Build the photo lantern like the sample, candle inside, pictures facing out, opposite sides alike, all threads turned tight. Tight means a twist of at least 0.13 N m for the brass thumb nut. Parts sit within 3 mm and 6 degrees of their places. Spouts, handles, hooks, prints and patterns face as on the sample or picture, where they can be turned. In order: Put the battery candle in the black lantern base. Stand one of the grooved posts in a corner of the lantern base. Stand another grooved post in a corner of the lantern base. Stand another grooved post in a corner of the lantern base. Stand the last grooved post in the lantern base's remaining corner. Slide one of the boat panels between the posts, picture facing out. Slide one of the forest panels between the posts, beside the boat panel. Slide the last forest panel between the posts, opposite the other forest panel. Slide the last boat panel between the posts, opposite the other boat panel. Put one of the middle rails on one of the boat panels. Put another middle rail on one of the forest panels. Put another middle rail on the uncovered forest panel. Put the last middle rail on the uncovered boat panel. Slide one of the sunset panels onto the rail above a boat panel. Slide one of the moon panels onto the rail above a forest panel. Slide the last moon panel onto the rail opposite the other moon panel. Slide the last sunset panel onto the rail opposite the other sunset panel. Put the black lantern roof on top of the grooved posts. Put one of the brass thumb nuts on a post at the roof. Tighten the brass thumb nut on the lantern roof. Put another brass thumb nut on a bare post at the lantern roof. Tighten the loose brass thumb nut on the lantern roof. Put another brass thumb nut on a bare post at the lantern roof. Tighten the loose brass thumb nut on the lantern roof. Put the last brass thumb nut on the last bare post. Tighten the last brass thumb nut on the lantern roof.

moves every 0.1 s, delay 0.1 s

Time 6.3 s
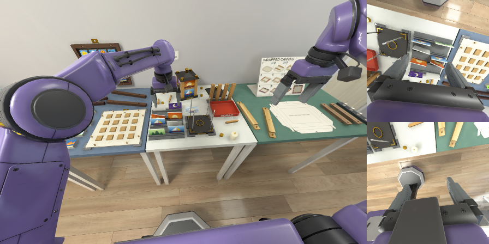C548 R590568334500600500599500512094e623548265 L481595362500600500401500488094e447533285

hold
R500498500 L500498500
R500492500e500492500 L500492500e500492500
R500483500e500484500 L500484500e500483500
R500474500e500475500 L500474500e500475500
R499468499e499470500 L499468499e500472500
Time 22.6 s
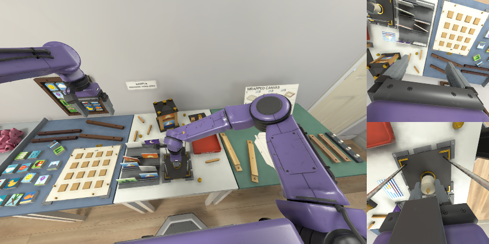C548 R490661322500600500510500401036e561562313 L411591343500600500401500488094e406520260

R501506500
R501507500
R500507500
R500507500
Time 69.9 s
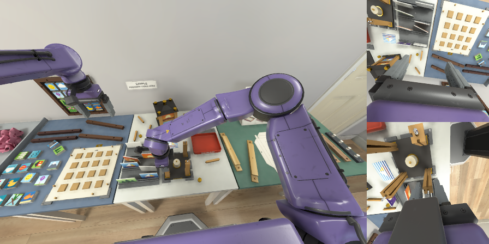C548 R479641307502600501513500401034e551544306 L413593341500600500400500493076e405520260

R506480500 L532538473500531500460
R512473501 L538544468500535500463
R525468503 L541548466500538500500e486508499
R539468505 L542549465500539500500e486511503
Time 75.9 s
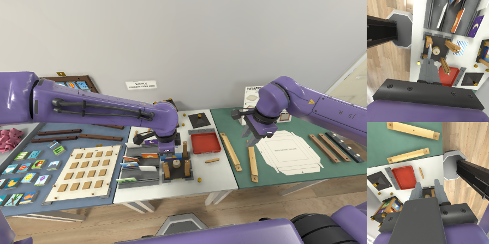C548 R563604317500600500513500401034e627558264 L487616308499600499490501600002e423521272

L504515501
L501510501
L500506500
hold
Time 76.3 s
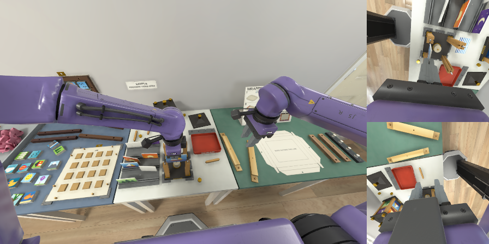C548 R563604317500600500513500401034e627558264 L491621309500600500490500599002e427522275

hold
hold
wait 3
L500501500
L500503500
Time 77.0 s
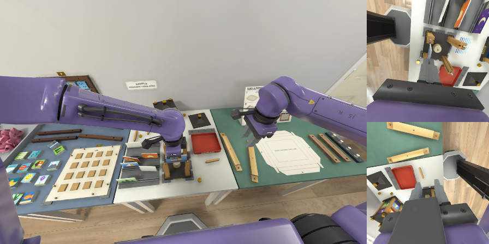C548 R563604317500600500513500401034e627558264 L491622309500600500490500599002e427523276

L499505500
L499507500
L499507500
L500507499
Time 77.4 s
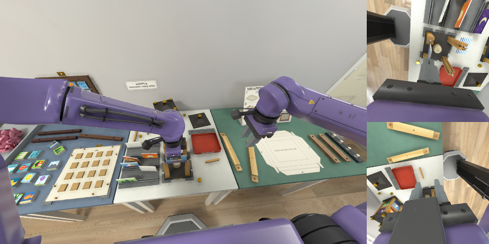C548 R563604317500600500513500401034e627558264 L490624309500600500490500599002e428523276

L500506499
hold
L500502500
hold
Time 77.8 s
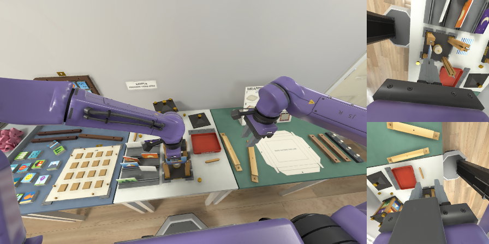C548 R563604317500600500513500401034e627558264 L490626309500600500490500599002e428524277

hold
L500501500
L500505500
L499511500
L500521500
L500531500
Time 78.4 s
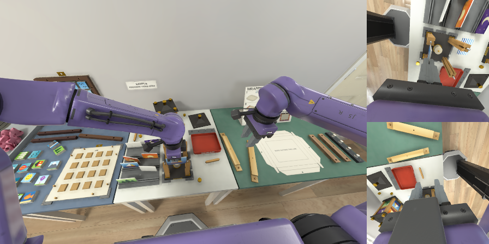C548 R563604317500600500513500401034e627558265 L490627309500600500490500599002e429524278

L500538500
L500542500
L500543500e515520517
L500543500
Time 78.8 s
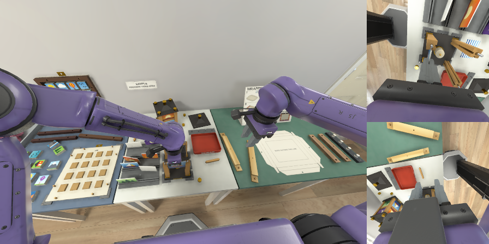C548 R563604317500600500513500401034e627558264 L490639309500600500490500599002e434528282

L499540499
L499536499
L500528500
L500521500
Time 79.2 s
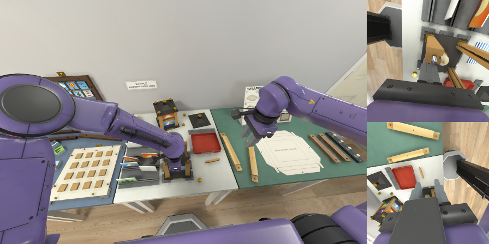C548 R563604317500600500513500401034e627558264 L490653309500600500490500599002e439535287

L500512500
L500507500
L500503500
hold
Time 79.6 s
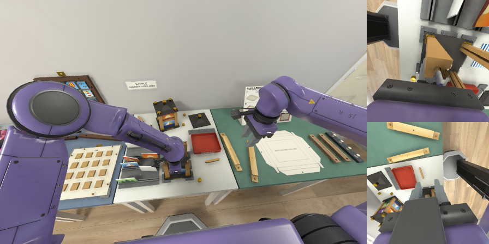C548 R563604317500600500513500401034e627558264 L490659309500600500490500599002e442538289

hold
L500500500500500500512
hold
hold
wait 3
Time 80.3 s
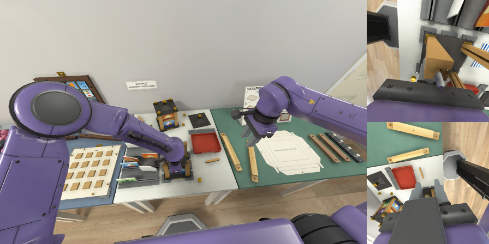C548 R563604317500600500513500401034e627558264 L490659309500600500490500599004e442538289

hold
L500496500
L500490500
L499478500
